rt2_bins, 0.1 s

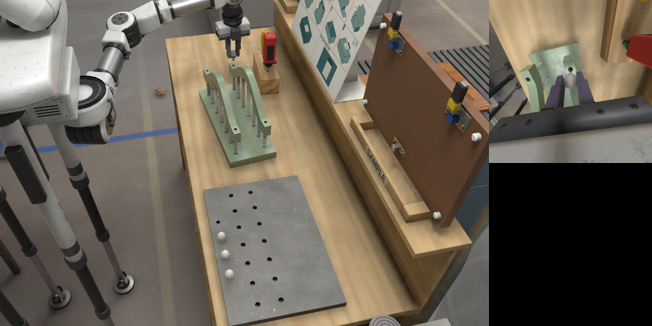R 706 409 187, 0 0 -100, 99 11 0, 21. Camera 448 -966 1079, 15 68 -72, 98 -21 0

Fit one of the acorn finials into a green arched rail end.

0 128 128 128 128 128 128 255
